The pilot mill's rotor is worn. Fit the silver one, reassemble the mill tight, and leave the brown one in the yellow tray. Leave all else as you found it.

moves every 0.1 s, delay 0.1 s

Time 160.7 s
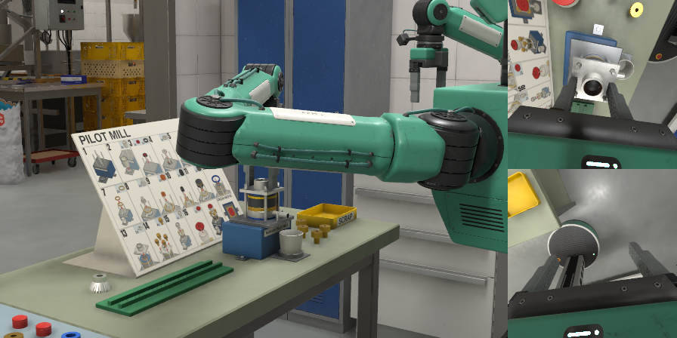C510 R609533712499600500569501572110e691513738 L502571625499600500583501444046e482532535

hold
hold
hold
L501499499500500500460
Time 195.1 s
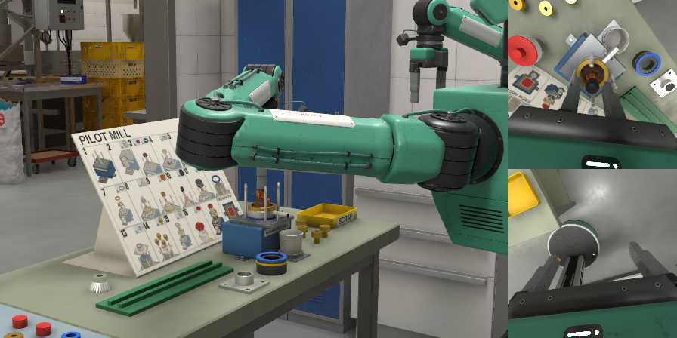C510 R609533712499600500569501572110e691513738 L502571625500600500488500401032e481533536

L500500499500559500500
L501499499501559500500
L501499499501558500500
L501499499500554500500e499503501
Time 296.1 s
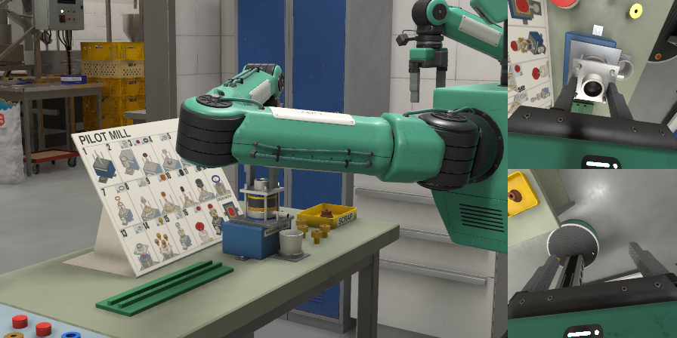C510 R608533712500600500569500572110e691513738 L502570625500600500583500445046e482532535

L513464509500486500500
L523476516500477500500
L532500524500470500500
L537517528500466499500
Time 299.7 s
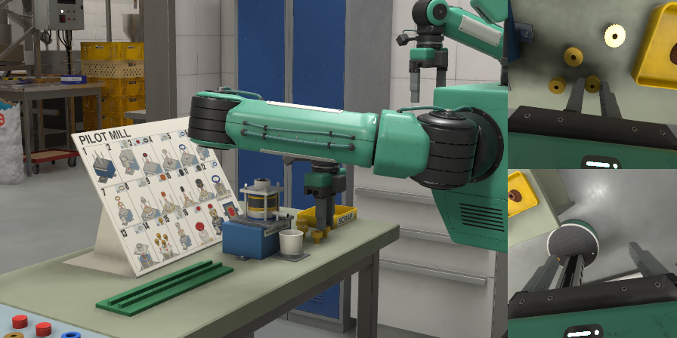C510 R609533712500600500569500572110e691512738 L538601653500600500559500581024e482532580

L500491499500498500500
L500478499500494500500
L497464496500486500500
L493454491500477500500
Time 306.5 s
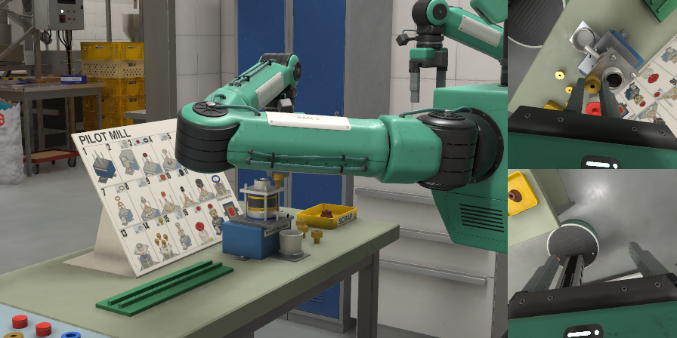C510 R609533712500600500569500572110e691512738 L511566627500600500400500498023e480534542

L501499499500442499500e501494498
L501499499500442500500
L501499499499442500500
L501499499499442500500e500494499
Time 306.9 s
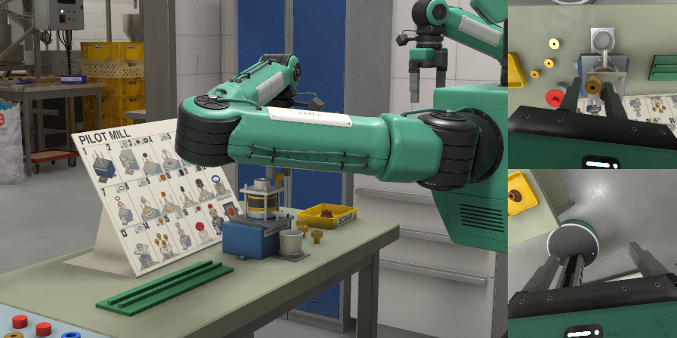C510 R609533712500600500569500572110e691513738 L511566627500600500438500422035e480532541

L500499499500442500500
L500499499500442500500
L501499499500442500500e501494500
L501499499500441500500
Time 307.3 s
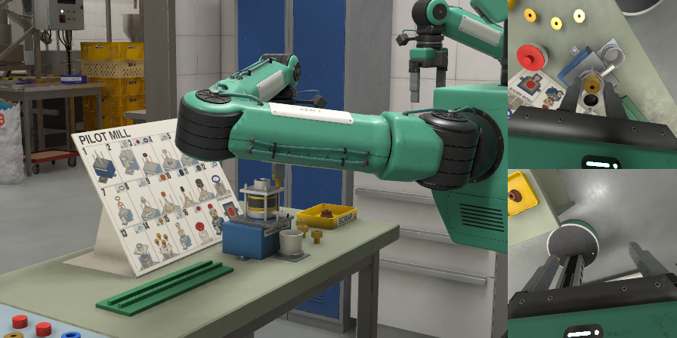C510 R609533712500600500569500572110e691512738 L511566627500600500521500402035e481530540

L501499499500441500500e501493498
L501500499500442500500
L500499500500442500500
L500499500499442500500e501492501
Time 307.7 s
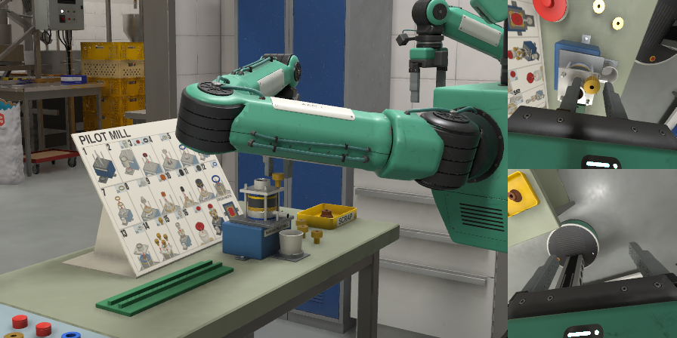C510 R609533712500600500569500572110e691512738 L511566627500600500589500454035e481527539

L501499499499442500500
L501499499500442500500
L501499499501442500500e502493498
L501499499500442500500
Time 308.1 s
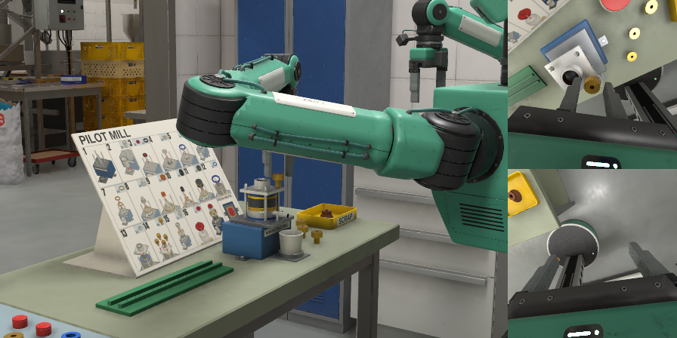C510 R609533712500600500569500572110e691512738 L511566627500600500592501539035e482524539

L501499499500442500500
L501499500500442500500e501494499
L500499499500442500500
L500499499500442500500e502492499
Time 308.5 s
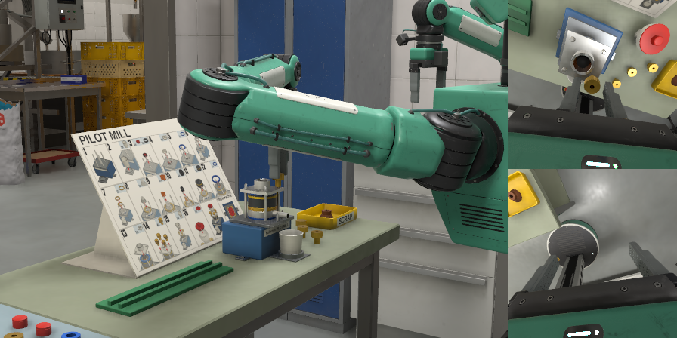C510 R609533712500600500569500572110e691513738 L511566627500600500529500596035e483521539

L501499499500442500500
L501499499500442500500
L501500499500445500500e502493500
L501499499500466500500
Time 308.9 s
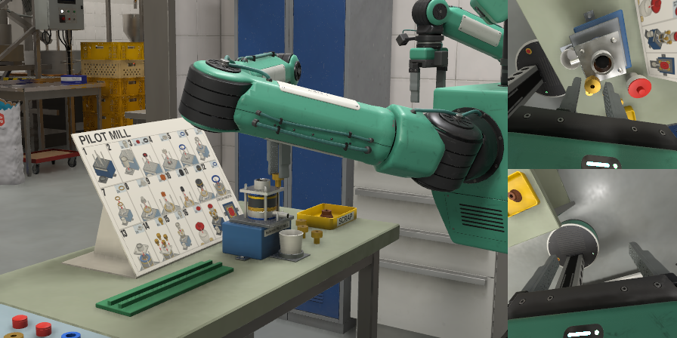C510 R609533712500600500569500572110e691512738 L511566627500600500445500583035e483518538

L501499499500488500500
hold
hold
L500499500501525500465
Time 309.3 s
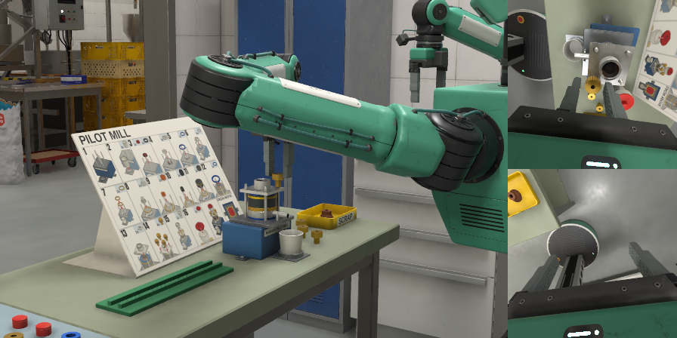C510 R609533712500600500569500572110e691513738 L511566627500600500422500563035e484516538

L501499500501549500500
L501500499500558500500e497507501
L500500499500558500500
L500500499500558500500
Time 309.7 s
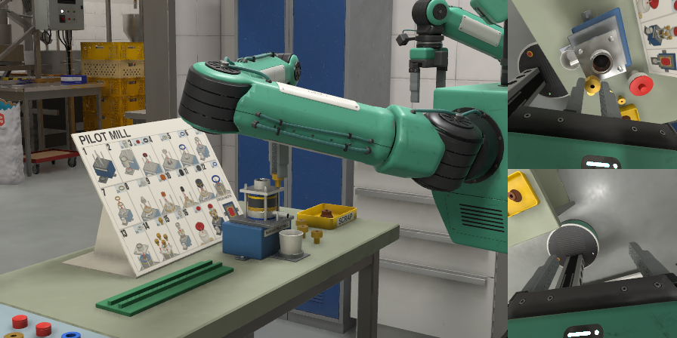C510 R609533712500600500569500572110e691512738 L511566627500600500469500595024e483519538

L500500499501558500500e498508501
L500500500501558500500
L500500500501558500500e498507501
L500500500501559500500
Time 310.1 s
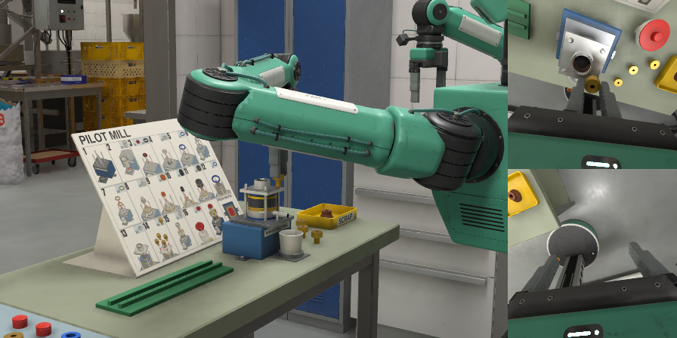C510 R609533712500600500569500572110e691512738 L511566627500600500553500585024e482522539

L501500500501559500500
L501500500501558500500e499505502
L501500500501558500500
L501500500501558500500
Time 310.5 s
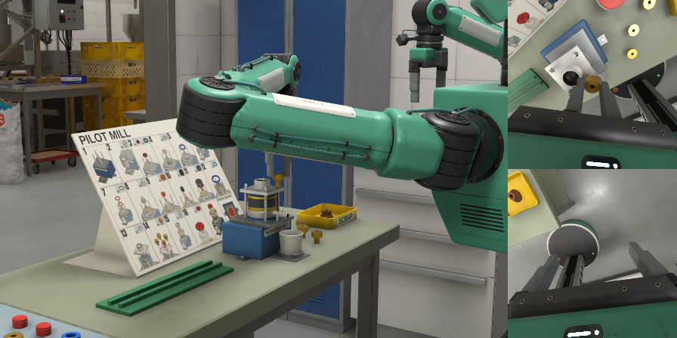C510 R608533712500600500569500572110e691512738 L511566627500600499599500512023e482524539

L501500500501558500500e499506502
L501500500501558500500
L502500500501559500500
L502500500500559500500
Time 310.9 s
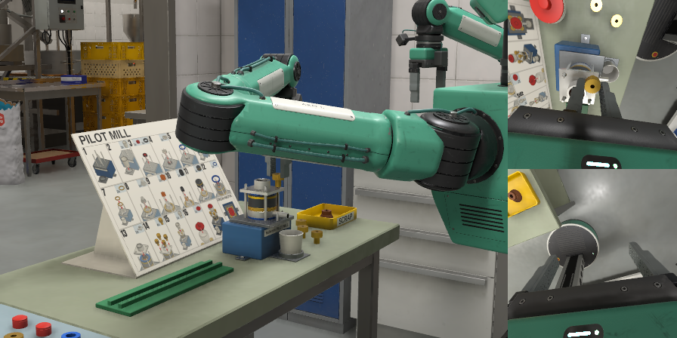C510 R608533712500600500569500572110e691513738 L511566627500600500573500432024e481527540

L502500500500558500500e499504504
L502500500500558499500
L502500500500558499500
L502500499500558500500e499506503
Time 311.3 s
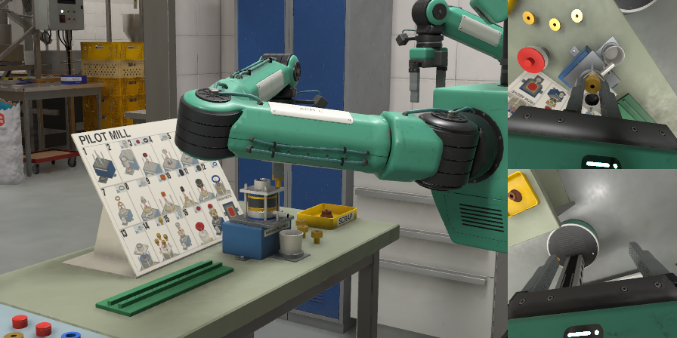C510 R608533712500600500569500572110e691512738 L510566627500600500494500400024e481530541

L502500499501559500500
L502500499500559500500
L502499499500558500500e499505503
L502499499500558499500
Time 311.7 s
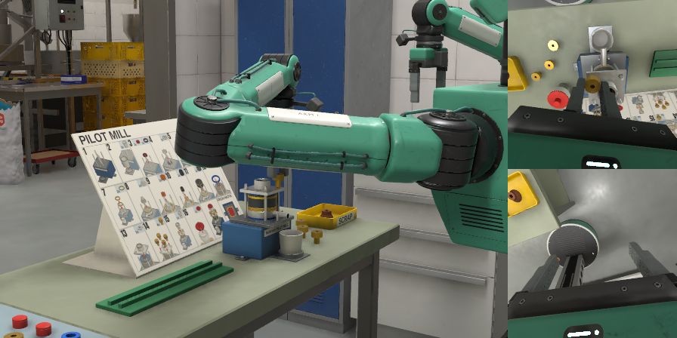C510 R609533712500600500569500572110e691513738 L511566627499600500419499441024e480533542

L501499499500554500500
L501499499500534500500
L501499499500512499500
hold
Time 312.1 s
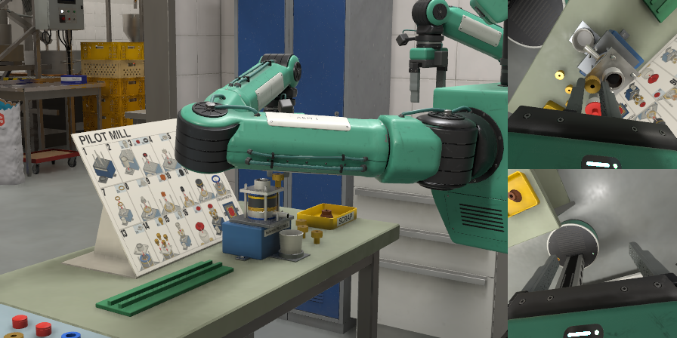C510 R609533712500600500569500572110e691512738 L511566627500600500400500510023e480535542

hold
L501499499500476500512e500497499
L501499499500451500500
L501499499500442499500e501493498
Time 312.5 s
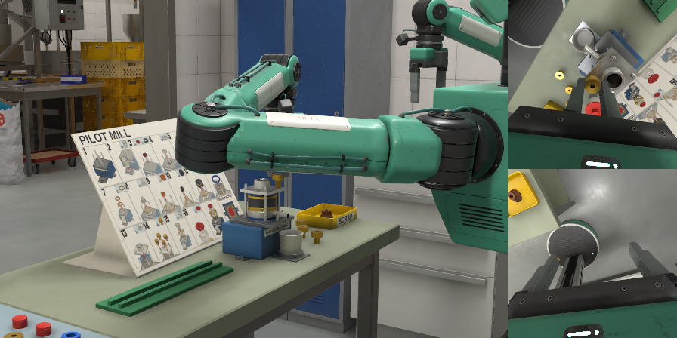C510 R609533712500600500569500572110e691513738 L511566627500600500400500497027e480535542

L501499499500442500500
L501500499500442500500
L501500499500442500500e501494500
L500499499500442500500
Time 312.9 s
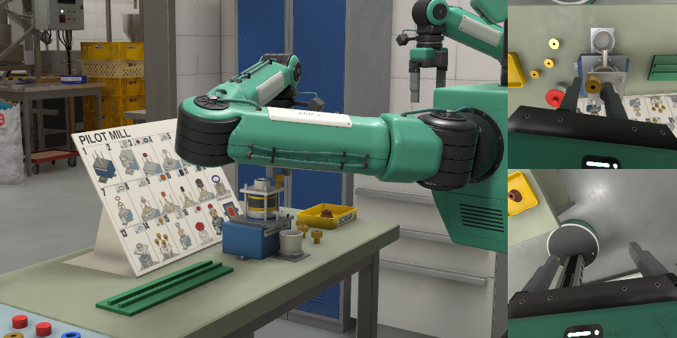C510 R609533712500600500569500572110e691513738 L511566627500600500438500422036e480532541

L500499499500442500500
L501499499500442500500e501494499
L501499499500442500500
L501499499500442500500
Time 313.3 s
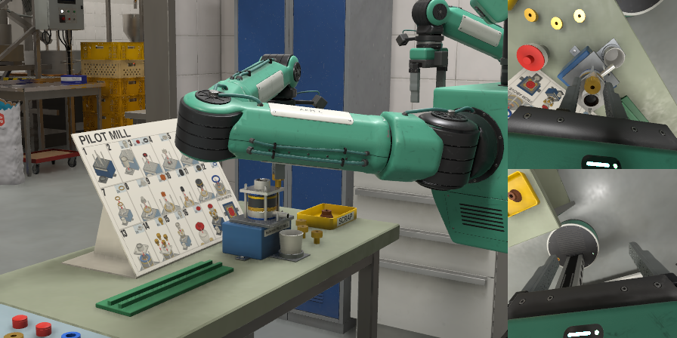C510 R609533712500600500569500572110e691513738 L511566627500600500521500402036e481529540

L501499499500442500500e501493500
L501500499500442500500
L501499499500442500500e501494500
L500499499500441499500
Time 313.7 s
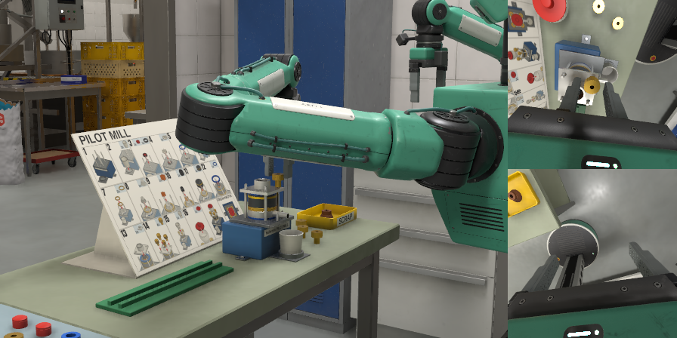C510 R609533712500600500569500572110e691512738 L511566627500600500589501454036e481527540

L500499500500441499500e502492500
L501499500500442500500
L501499499499442500500
L501500499499442500500e501493500
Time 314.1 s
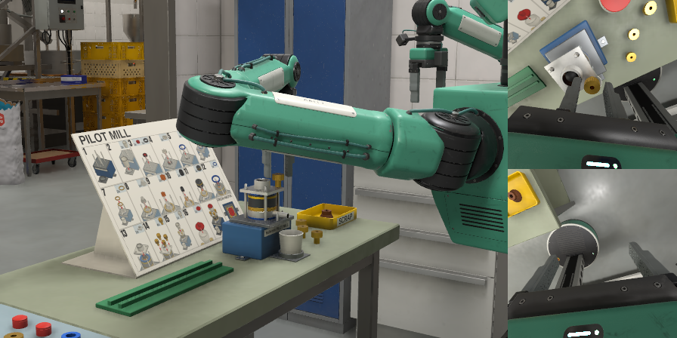C510 R609533712500600500569500572110e691513738 L511566627500600500592500539036e482524539

L501500499500442500500
L501499499500442500500
L500499499500442500500e502492500
L500499499500442500500
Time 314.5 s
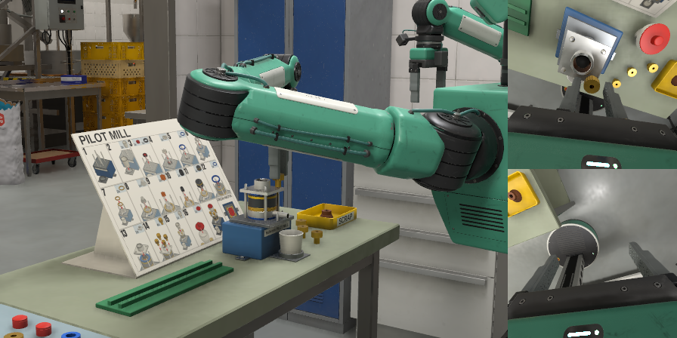C510 R609533712500600500569500572110e691513738 L511566627500600500529500596036e483521539

L501499499500442500500
L501499499500442500500
L501499499500446500500e502493500
L501499499500466500500
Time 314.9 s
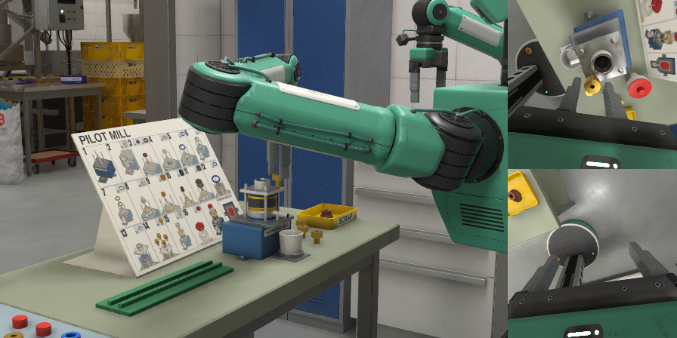C510 R609533712500600500569500572110e691512738 L511566627500600500445500583036e483518538

L501499500500488500500
hold
hold
L500499499501525500464
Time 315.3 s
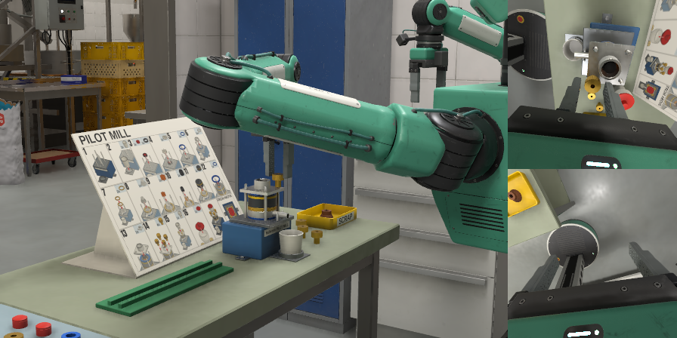C510 R609533712500600500569500572110e691512738 L511566627500600500422500563036e484517538

L501499499501549500500e498506500
L500500499501557501500
L500499499500558501500
L500499499500558500500e498506502
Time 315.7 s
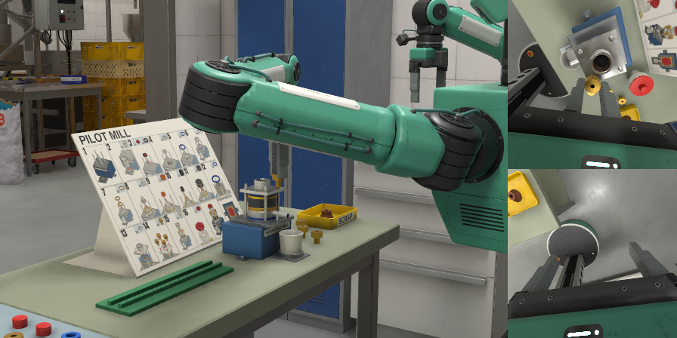C510 R609533712500600500569500572110e691512738 L511566627500600500469500595024e483519538

L500499500501558500500
L500499500501558500500
L500499500501558500500e498507502
L500499500501559500500
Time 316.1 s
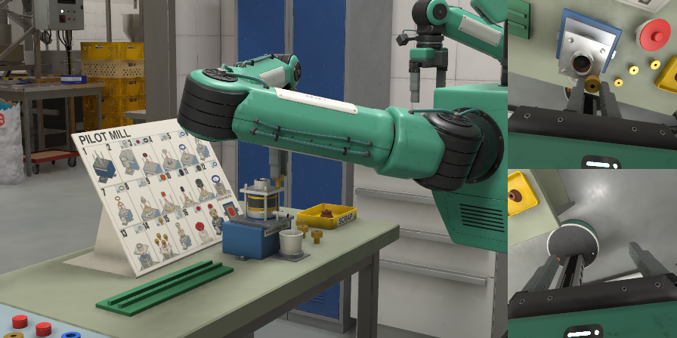C510 R609533712500600500569500572110e691513738 L511566627500600499553501585024e482522539

L500499501501559500500
L501499501501558500500e498507501
L501499501501558499500
L501499501501558499500e499505501
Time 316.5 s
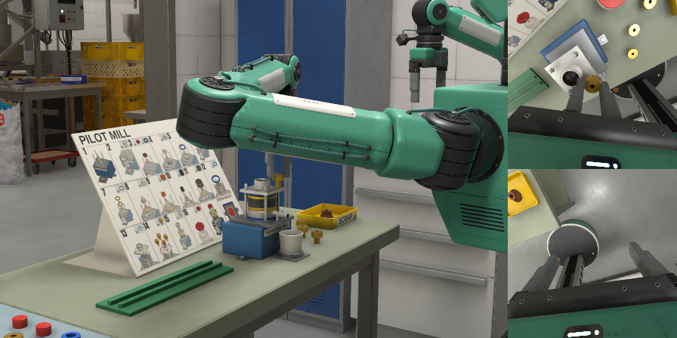C510 R608533712500600500569500572110e691512738 L511566627499600499599501512024e482525540

L501499501501558499500
L502499501501558499500
L502499501501558499500e499506503
L502499501501559500500
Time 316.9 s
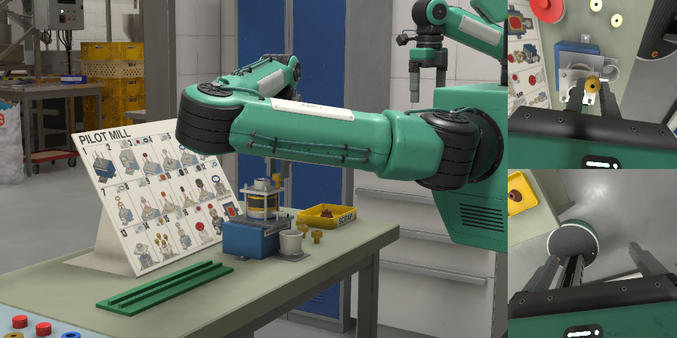C510 R608533712500600500569500572110e691512738 L510566627500600500573500432024e481528540

L502499500501559500500
L502499500501558500500e499507503
L502499500501558500500
L502499500501558500500e499506502
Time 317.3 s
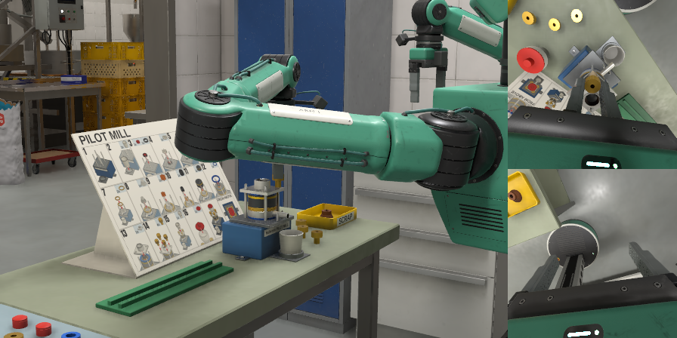C510 R608533712500600500569500572110e691512738 L510566627500600500494500400024e481530541

L502499500501559500500
L502499499501559499500
L502499499500558499500e499505502
L502499499500558500500
